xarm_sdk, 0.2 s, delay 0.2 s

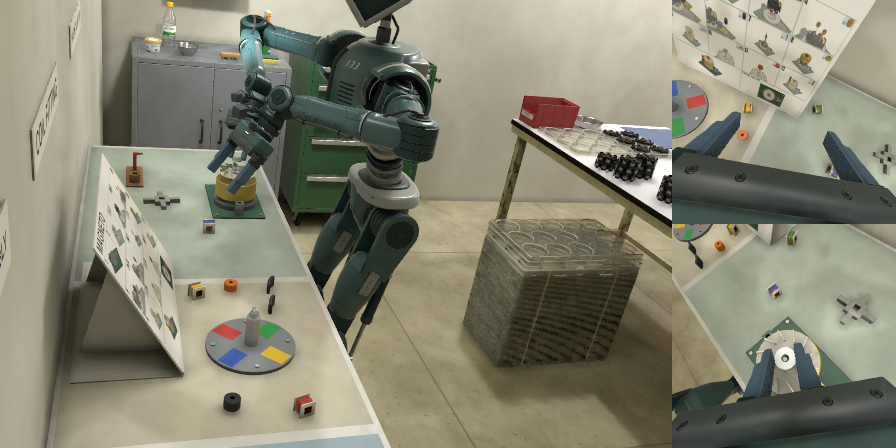R 392 -4 999, 29 53 -79, 87 -49 -1, 26. L 478 370 1086, 60 14 -79, 25 -97 1, 108. Base. Camera 665 1734 1649, -29 -86 -42, -96 25 14
right.set_servo_cartesian([391.7, -3.5, 999.1, -179.2, -37.4, 60.3])
right.set_gripper_position(203)
left.set_servo_cartesian([477.8, 370.1, 1086.4, 179.0, -37.8, 15.1])
left.set_gripper_position(833)
base.move(0.0, 0.0, 0.0)

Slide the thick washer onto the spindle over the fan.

right.set_servo_cartesian([390.5, -2.9, 994.4, -179.8, -37.3, 60.1])
right.set_gripper_position(7)
left.set_servo_cartesian([477.4, 370.0, 1085.8, 179.0, -37.8, 15.2])
